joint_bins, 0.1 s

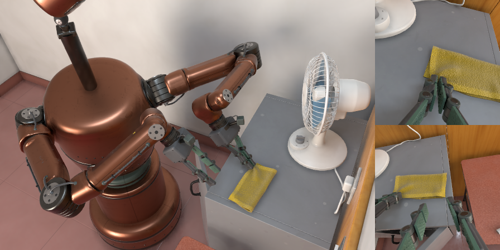R joints 107 10 -49 92 -122 85 43, 517 325 899, 39 55 -74, 81 -58 0, 42. L joints -31 90 65 139 -113 92 79, 464 481 826, 50 42 -76, 64 -76 0, 4. Torso joints 142. Camera 1184 144 1839, -69 13 -71, 27 96 -9

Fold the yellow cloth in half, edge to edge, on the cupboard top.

128 128 128 128 128 128 128 78 129 128 130 127 130 129 125 10 128
